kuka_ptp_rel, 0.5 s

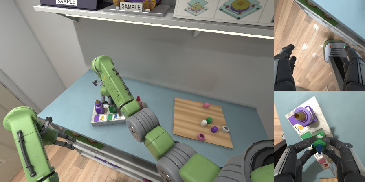R joints -27 38 39 39 111 158 167, 587 57 134, 0 0 -100, 87 -50 0, 15, tips 19 -16 146, 18 15 145, -18 14 146, -18 -14 146. L joints 23 -37 92 64 75 -165 142, 395 334 74, 0 0 -100, 0 -100 0, 126, tips 18 74 147, 18 -74 147, -18 -74 147, -18 74 147. Torso joints 700. Base. Head -10 45. Camera 114 -13 679, 70 -12 -71, -17 -98 0

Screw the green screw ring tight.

R: PTP_REL {A1 0.11, A2 -0.29, A3 0.16, A4 0.14, A5 -0.04, A6 0.06, A7 -0.16}
R: GRIP(22.2)
R: SET_thumb({thumb_x 0.2, thumb_y -11.6, thumb_z 3.0})
R: SET_index({index_x -1.0, index_y 14.1, index_z 4.0})
R: SET_middle({middle_x -1.0, middle_y 12.9, middle_z 3.4})
R: SET_ring({ring_x -1.0, ring_y -11.0, ring_z 2.7})
